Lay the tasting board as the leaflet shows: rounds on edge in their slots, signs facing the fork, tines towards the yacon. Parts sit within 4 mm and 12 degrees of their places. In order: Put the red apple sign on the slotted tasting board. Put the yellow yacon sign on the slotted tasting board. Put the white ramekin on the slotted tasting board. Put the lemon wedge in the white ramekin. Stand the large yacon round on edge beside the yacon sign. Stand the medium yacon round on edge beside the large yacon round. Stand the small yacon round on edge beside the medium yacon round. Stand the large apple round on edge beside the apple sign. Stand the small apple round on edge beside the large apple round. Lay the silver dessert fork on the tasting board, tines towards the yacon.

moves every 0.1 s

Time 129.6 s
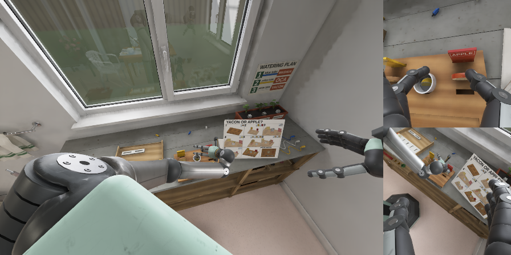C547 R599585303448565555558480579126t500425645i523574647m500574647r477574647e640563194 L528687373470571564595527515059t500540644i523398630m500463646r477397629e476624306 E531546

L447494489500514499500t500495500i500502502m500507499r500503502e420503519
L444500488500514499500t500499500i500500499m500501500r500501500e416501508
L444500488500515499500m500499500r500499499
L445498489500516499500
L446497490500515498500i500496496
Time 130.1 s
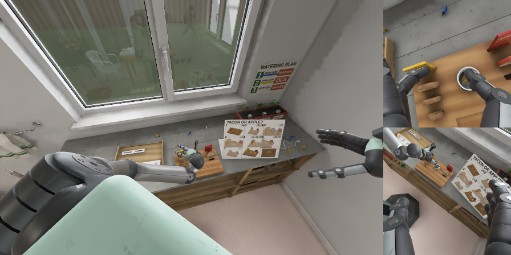C547 R600585303448566555558480579126t500425645i523574647m500574647r477574647e640563194 L499687367491572569596524487056t500538644i523402633m500464646r477397629e431625306 E531546

L446497490500515498500i500496496
L447498490500516498500i500496496
L448499491500516498500
L448499490500516498500e438448490
L448500489499516498500e447437505
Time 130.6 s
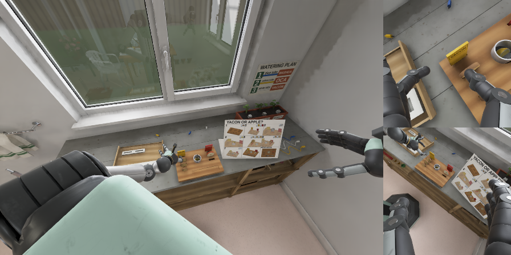C547 R600584303448566555558480579126t500425645i523574647m500574647r477574647e641564194 L470687363513572568589521460057t500538644i523402633m500464646r477397629e392608290 E531546

L448500490498516498500i500496496
L447501490498516498500
L447500490499515498500
L447500490499515498500
L447500490499516498500i500496496
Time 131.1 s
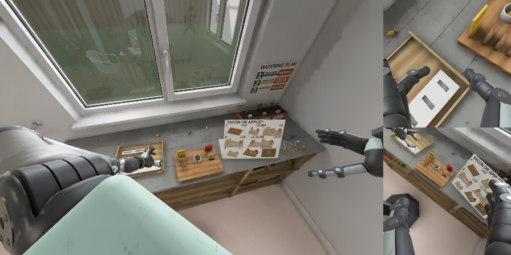C547 R600584303448566555558480579126t500425645i523574647m500574647r477574647e641564194 L444687358533573561576517438057t500538644i523402633m500464646r477397629e378572300 E531546

L448499491499515499500
L447499491499515499500
L446499491498515499500
L447499491499515499500i500496496
L447499492499515498500
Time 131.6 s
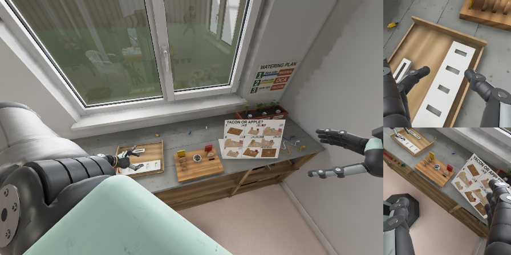C547 R600585303448566555558480579126t500425645i523574647m500574647r477574647e641564194 L412687352552573545553514416057t500538644i523403634m500464646r477397629e381558309 E531546

L447500491499515498500
L447500491499515499500
L447499492499515499500i500496496
L449500493498515499500
L450502493498514500500
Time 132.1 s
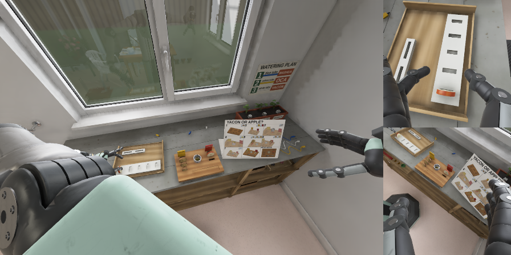C547 R600584303448566555558480579126t500425645i523574647m500574647r477574647e641564194 L386687347563573527529510405057t500538644i523403634m500464646r477397629e377568299 E531546

L463510494499510500500
L480519495500505500500i500496497
L493515498
hold
L500500499i500496496
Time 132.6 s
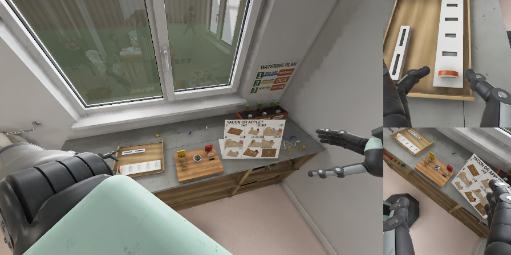C547 R600584303448566555558480579126t500425645i523574647m500574647r477574647e641564194 L376694345565573520520509402057t500538644i523401632m500464646r477397629e378582294 E531546

hold
L500501499i500496497
L501512499i500498498
L503525499i500496496
L503528499i500498498
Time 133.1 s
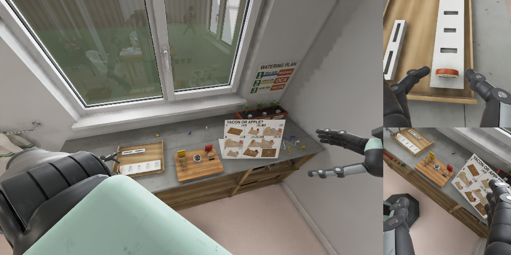C547 R600584303448566555558480579126t500425645i523574647m500574647r477574647e641564194 L377702345566573520520509402057t500538644i523398630m500464646r477397629e382589294 E531546

L501523500501500501500
L500514499
hold
hold
Lt500499500m500501500
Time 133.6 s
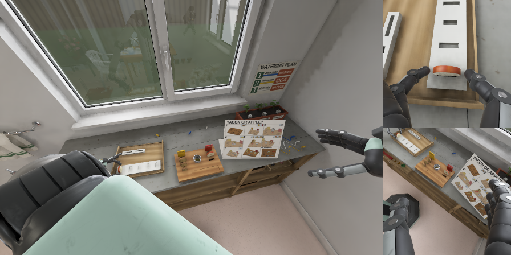C547 R600584303448566555558480579126t500425645i523574647m500574647r477574647e641564194 L377707345565573520519510402057t500538644i523397629m500464646r477397629e387599294 E531546

Lt500495500m500505500
Lt500492500m500508500
Lt500489500m500511500
Lt500498500m500501500
Lt500497500i500503503m500505499r500503503
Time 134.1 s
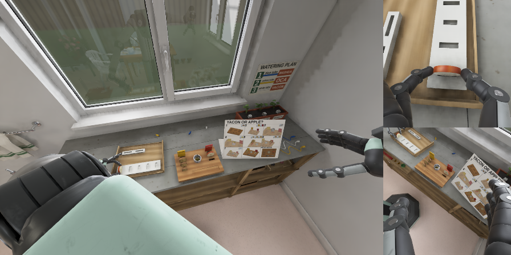C547 R600584303448566555558480579126t500425645i523574647m500574647r477574647e641564194 L377707345565573520519510402045t500532645i523397629m500469647r477397629e387598294 E531546

Li500506505m500506498r500506505
Lt500496499i500506505m500508498r500506505
Li500506505m500507499r500506505
Lt500495499i500506505r500506505
Li500506505r500506504
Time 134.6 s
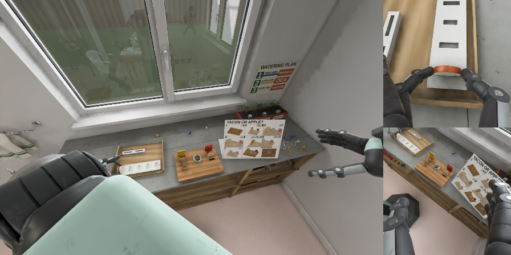C547 R600584303448566555558480579126t500425645i523574647m500574647r477574647e641564194 L377707345565573520519510402043t500532645i523405636m500471646r477405636e387598294 E531546

Li500503502m500506499r500503502
hold
L501499499i500499499r500503502
L503499499
hold
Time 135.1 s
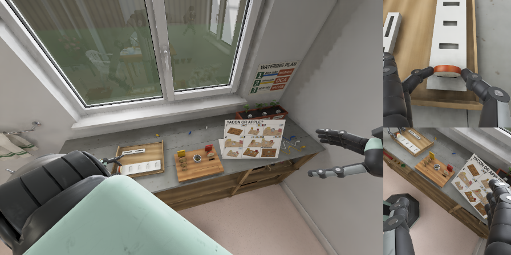C547 R600584303448566555558480579126t500425645i523574647m500574647r477574647e641564194 L378707345565573520519510402043t500532645i523410640m500471646r477410639e387598294 E531546

hold
hold
L501486498
L503471498
L510460500500498500500e477444506
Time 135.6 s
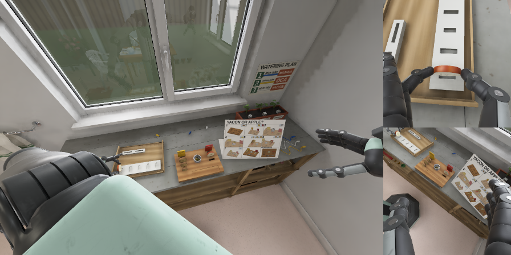C547 R600584303448566555558480579126t500425645i523574647m500574647r477574647e641564194 L378699345564574521520510403043t500532645i523410640m500471646r477411640e381588294 E531546

L522457501500495500500e484441515
L537465502500491499500
L549477503500487499500
L553489503500486499500
L553495503500485499500
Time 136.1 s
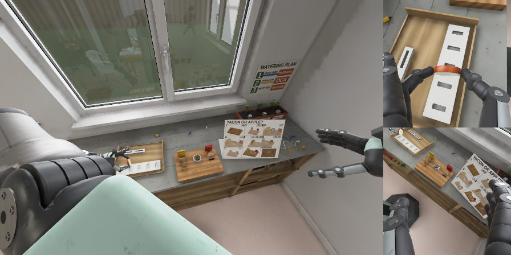C547 R600585303448566555558480579126t500425645i523574647m500574647r477574647e641564194 L400685348559574534540510409043t500532645i523410639m500471646r477411640e379560306 E531546

L552498503501485499500
L552499503501485500500
L552499503500485500500
L553499504500486500500
L554499504500485500500
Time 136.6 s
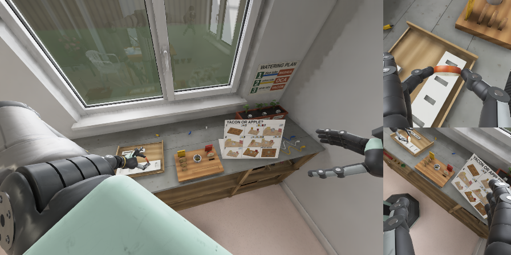C547 R600584303448566555558480579126t500425645i523574647m500574647r477574647e641564194 L429685352546573550565510425043t500532645i523410639m500471646r477411640e381557310 E531546

L553498505500485500500
L553498505501485500500
L552499505501485500500e494546473
L552499505500485500500
L551498506500485500500
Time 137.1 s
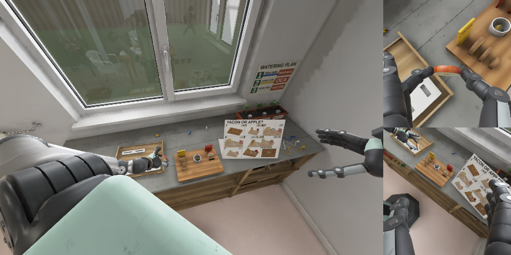C547 R600585303448566555558480579126t500425645i523574647m500574647r477574647e641564194 L458685356530573561584510447043t500532645i523410639m500471646r477411640e378578298 E531546

L552498507501485500500
L552499506501485500500e532570480
L552499506501485500500e544567487
L552499507500485500500e555561495
L552500506500484500500e565553506
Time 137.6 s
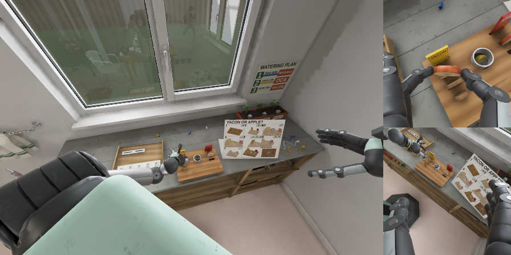C547 R600585303448566555558480579126t500425645i523574647m500574647r477574647e641564194 L487685360511573567596510473043t500532645i523410639m500471646r477411640e398614289 E531546

L551501506500484500500e572542518
L551501506500485500500e578530527
L551500506500484500500e584519533
L550500506501484501500e585506535
L551501507501485501500e582494533
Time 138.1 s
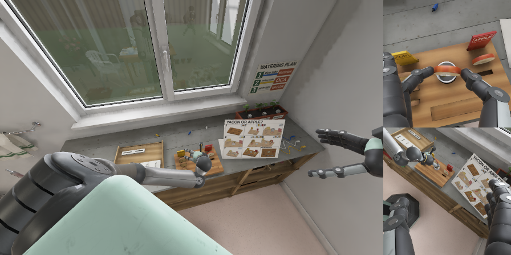C547 R600585303448566555558480579126t500425645i523574647m500574647r477574647e640564194 L516686363492573568599511500043t500532645i523410639m500471646r477411640e440628303 E531546

L551501508500485500500e579490521
L549503508500484500500e576494500
L542515506500487500500e567501479
L531528504500491500500e554504469
L515534501500495500500e535504472
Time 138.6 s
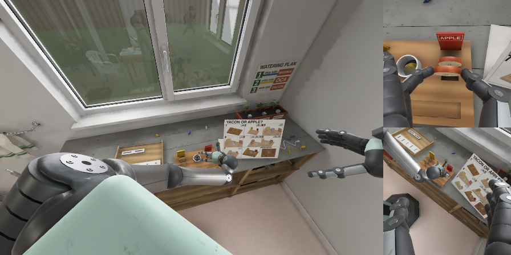C547 R599585303448566555558480579126t500425645i523574647m500574647r477574647e640563194 L539694367475573564596512524043t500532645i523410639m500471646r477411640e477626302 E531546

L504529499
L498517499
L496506500
hold
hold
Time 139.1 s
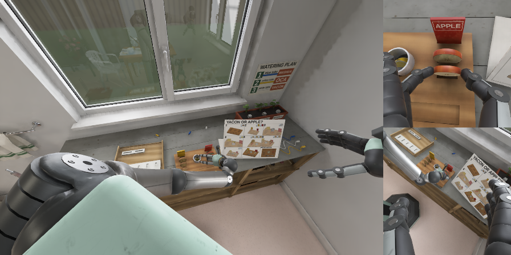C547 R599585303448566555558480579126t500425645i523574647m500574647r477574647e640563194 L539700367476573564596511524043t500532645i523410639m500471646r477411640e483627297 E531546

hold
hold
hold
L497499500
hold
hold
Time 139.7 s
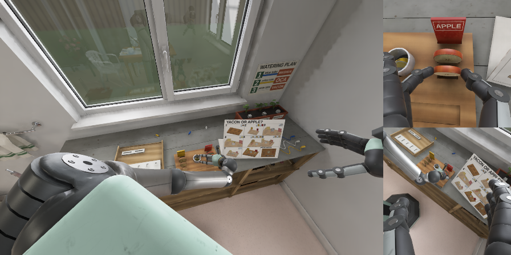C547 R599585303448566555558480579126t500425645i523574647m500574647r477574647e640563194 L539700367476573564596511524043t500532645i523410639m500471646r477411640e482627297 E531546

hold
L499500499
L498500497499499500500
L498500497
L499501499
L498502499
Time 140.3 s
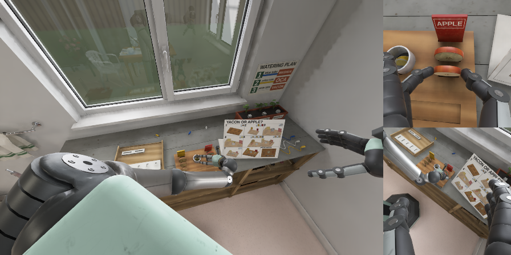C547 R599585303448566555558480579126t500425645i523574647m500574647r477574647e640563194 L539701366475573563596512525043t500532645i523410639m500471646r477411640e482627296 E531546

L498503499
L499503500499500499500
L499503500
L499503500
L499504499
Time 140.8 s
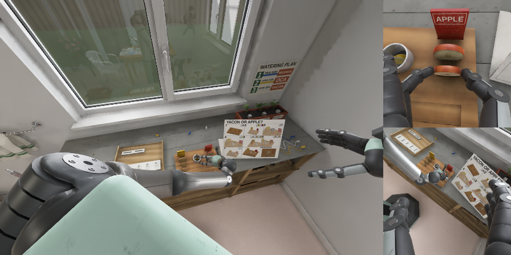C547 R599585303448566555558480579126t500425645i523574647m500574647r477574647e640563194 L539703366475574563596511525043t500532645i523410639m500471646r477411640e483627295 E531546

L499504499
L499504499
L498502500
L499499500
L498499500
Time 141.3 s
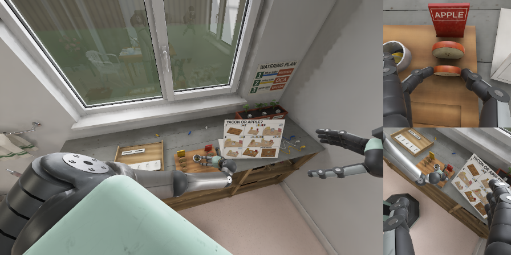C547 R599585303448566555558480579126t500425645i523574647m500574647r477574647e640563194 L539705366475574563596511525043t500532645i523410639m500471646r477411640e484627295 E531546

hold
hold
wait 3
Ri500503499r500503499
Ri500511495r500511495
Ri500517491r500517491
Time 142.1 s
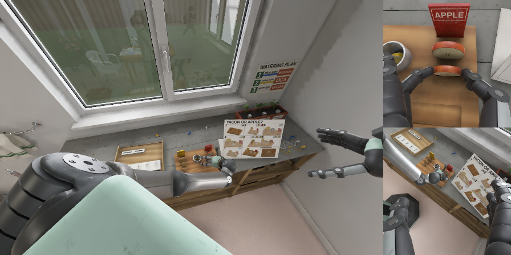C547 R599585303448566555558480579126t500425645i523580644m500574647r477580644e640563194 L539705366475574563596511525043t500532645i523410639m500471646r477411640e484627295 E531546

Ri500521487r500521487
Ri500517489r500517489
Ri500512492r500512492
Ri500508494r500508494
hold
Li500496497
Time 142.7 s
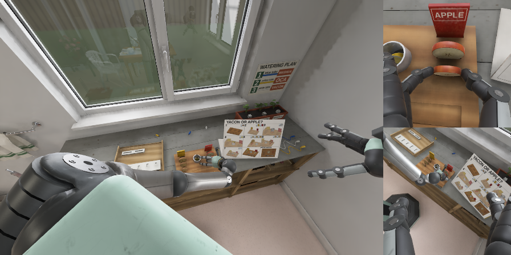C547 R599585303448566555558480579126t500424645i523602630m500574647r477602630e640563194 L539705366475574563596511525043t500532645i523410639m500471646r477411640e484627295 E531546

R504503494499499498500t500504500m500496500 Lt500498500i500498499m500503500
R513508486497496494500t500507500m500493500e500490494 Lt500501500i500499500m500500501
R522513477496494491500t500510500m500490500e500483488 L498488500501500500500m500499500
R530517470495493489500t500511500m500490500e500480485 L497470499t500501500
R532519467494492488500t500509500m500490500e500480487 L488463497500505499500t500501500m500499499
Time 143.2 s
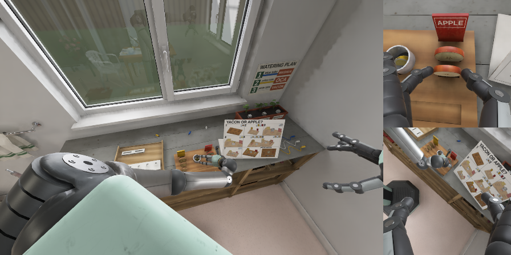C547 R609591294453574547549478584111t500434645i523603629m500563647r477603629e640557188 L538699366476573563596511525045t500533645i523411640m500470647r477411640e481627297 E531546

R532519467493492487500t500508499m500490499e499481491 L472466494500511498500t500502500i500498499m500498500r500498499e448506518
R530519468493492487500t500506499m500489499e499484494 L460473491500514498500t500503500i500493495m500496500r500493495e434506515
R531519468493491487500t500506500m500489500e499487494 L455477490500516498500t500503500i500494496r500490493e425503510
R532520467493491487500t500507500m500489500e499487493 L454479489500518498500i500494495
R532520468494492487500t500508500m500489500e497485493 L456479489500517497500i500494495r500493494
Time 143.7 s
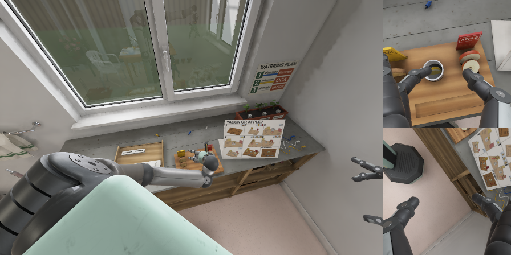C547 R629602276466589531530479593086t500444645i523603629m500547647r477603629e639548182 L520684362497575567600506498051t500535645i523405636m500466646r477403634e443629303 E531546

R532520468494492487500t500509500m500488500e497484493 L458479490500517497500i500493494r500495496e422496468
R530519469494492488500t500509500m500488500e497486495 L461479491500517497500i500494495e427493458
R530519470494493488500t500509500m500488500e498490495 L463480492500516497500r500498498e434487455
R531520469493493487500t500509500m500488500e498494496 L468483493500514497500i500498498r500499499
R532521468493492487500t500509500m500488500e498497495 L474487494500511498500
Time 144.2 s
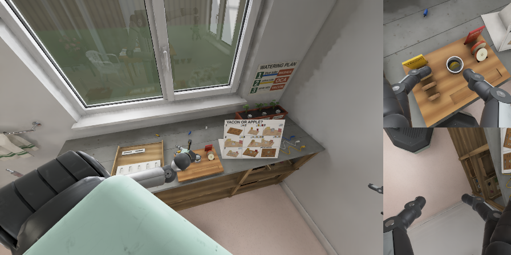C547 R648614259484597517511484598057t500455645i523603629m500530647r477603629e638543178 L499675358520575564595501469052t500536645i523398630m500466646r477398630e407623283 E531546

R533522468493492487500t500509500m500488500e497498491 L485493496500506498500
R534522467493491487500t500510500m500489500e498504491 L495498499500502499500
R534521467493491487500t500511500m500495500e498509490
R532522467494492487500t500512500m500496500
R526518472495493488500t500512500
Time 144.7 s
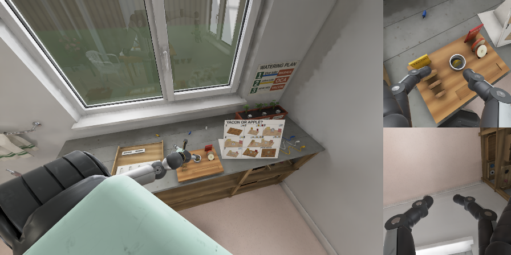C547 R667627241506600505492496600031t500469645i523603629m500518647r477603629e636546172 L495673357524574563593500465052t500536645i523398629m500466646r477398629e401621279 E531546

R518512479496495491500t500513499
R509505489t500504499i500499500m500493498r500499500
R502501497499500498500t500512496i500497503m500480492r500497502
R499499500t500503500i500500499m500501500r500500499
Rt500503499i500502498m500501500r500503498
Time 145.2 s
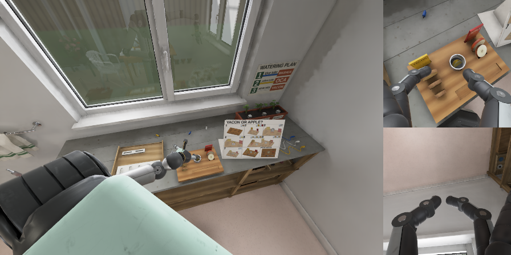C547 R673631236514599501488500599005t500482643i523600632m500505643r477598634e635549170 L496673357524574563593500465052t500536645i523398629m500466646r477398629e402621279 E531546

Rt500500501m500511504r500507494
Rt500500501r500504496
R497498500
R496498501
hold
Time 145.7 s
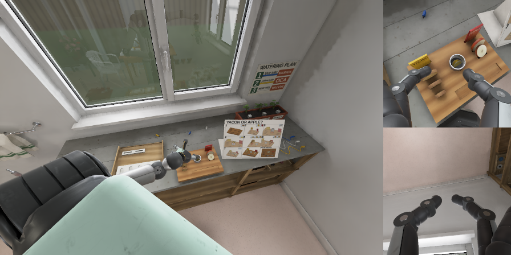C547 R673630236514599502488500599016t500482645i523602629m500515646r477602629e635549170 L496673357524574563593500465052t500536645i523398629m500466646r477398629e402621279 E531546

hold
hold
L511501505499496502500t500502500m500498500
L525503510498492503500
L535505514496489504500t500502500m500498500e549516544
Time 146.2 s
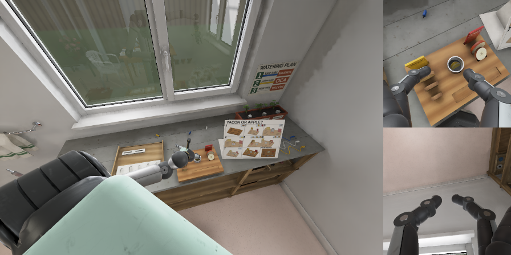C547 R673630236514599502488500599016t500482645i523602629m500515646r477602629e636549170 L502674359519576563595501470054t500537645i523398629m500465646r477398629e410625284 E531546

L540507516495487506500e557508555
L542506518495486506500
L542506517495486505500
L543507517495486505500
L541509516495487504500
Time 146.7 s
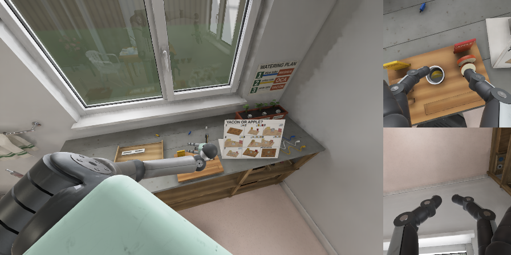C547 R672630236514599501488500599016t500482645i523602629m500515646r477602629e635549169 L522677367498582558599509492056t500538645i523398629m500464646r477398629e443626307 E531546

L534519513495490503500
L524529509496492502500
L513531505
L504527502500499500500
L498517500
